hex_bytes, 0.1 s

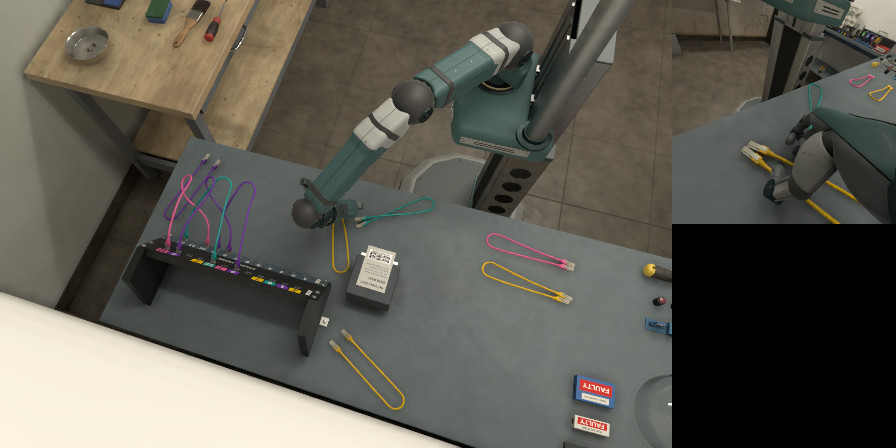R -53 1229 546, -19 92 34, 98 15 13, 23, tips 16 21 106, 17 73 108, 6 44 74. Base. Camera 2090, -5 93 38, 100 5 0

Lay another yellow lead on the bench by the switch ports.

86C7E48327F77DB801C23800800800800800800800800800800800800
